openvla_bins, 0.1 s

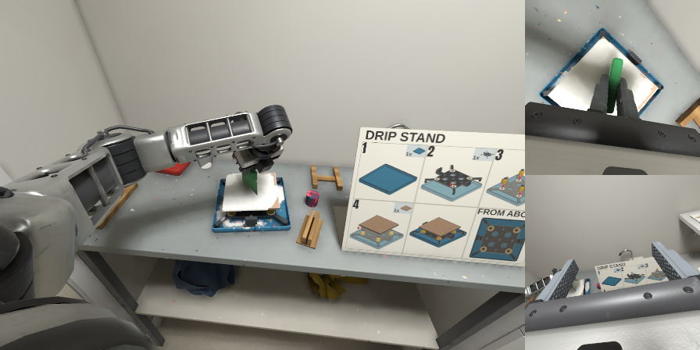R 344 -138 39, 6 -45 89, 100 4 -5, 110. L -38 -15 630, -29 40 87, 84 -33 43, 13. Base. Head 33 38. Camera 500, 0 -79 -61

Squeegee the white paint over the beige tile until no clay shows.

128 128 128 128 128 128 255 132 127 130 128 128 128 0 128 128 128 128 128
